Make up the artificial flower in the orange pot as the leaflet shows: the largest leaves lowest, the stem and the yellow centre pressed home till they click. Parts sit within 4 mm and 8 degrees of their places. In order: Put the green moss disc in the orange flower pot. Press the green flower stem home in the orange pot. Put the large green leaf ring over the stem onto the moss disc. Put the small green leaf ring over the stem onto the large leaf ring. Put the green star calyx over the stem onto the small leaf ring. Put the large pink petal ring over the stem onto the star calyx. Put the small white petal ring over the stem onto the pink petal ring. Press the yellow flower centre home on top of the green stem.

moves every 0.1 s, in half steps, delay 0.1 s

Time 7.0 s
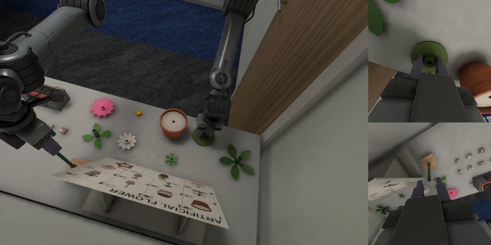C558 R424625302500600500413500549034e437579392 L541679347500600500400500498030e556579424

hold
L500490500
L500472500
L498448499
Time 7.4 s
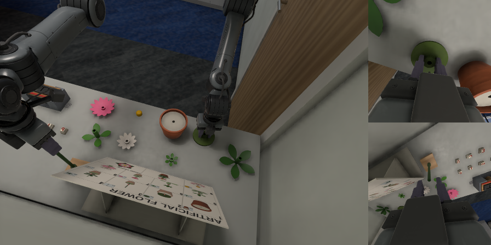C558 R424625302500600500413500549034e437579392 L541678347500600500400500498030e556579424

L496424499
L487416503
L478420505
L468440504
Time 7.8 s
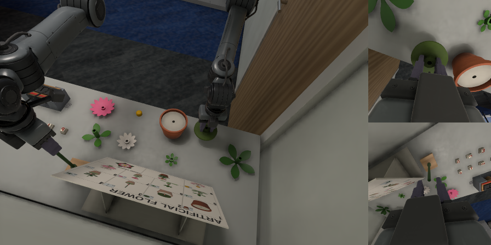C558 R424625302500600500413500549034e437578392 L540663347500600500400500498030e560578430

L459466505
L445486506
L425494508
L411498509
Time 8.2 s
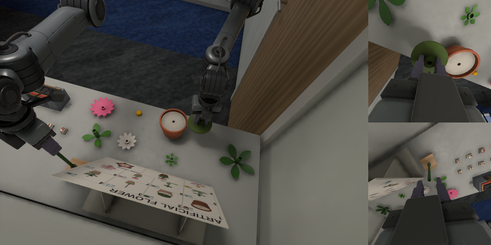C558 R424625302500600500413500548034e437579392 L531654348500600500400500498030e563578429

L407500511
L420500511
L440500510
L462500505
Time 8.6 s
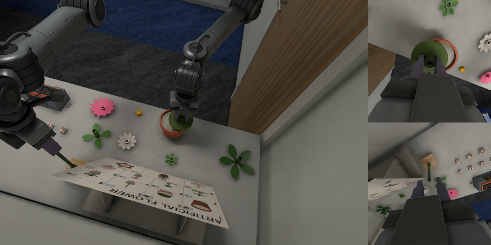C558 R424625302500600500413500549034e437579392 L512654351501600500400501498030e562579422

L483500502
hold
hold
hold
